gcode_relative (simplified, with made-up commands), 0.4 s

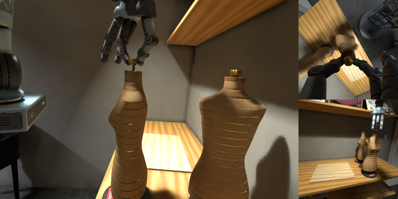R 482 -261 485, -1 0 -100, -54 84 0, 21, tips 0 -23 175, 30 95 176, 0 21 177, -30 96 176. Camera 329 -735 449, 40 90 -17, 92 -40 7

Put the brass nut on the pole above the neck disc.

G91 G1 X0.0 Y0.7 Z-5.2 A0.0 B0.0 C0.0 S6.3
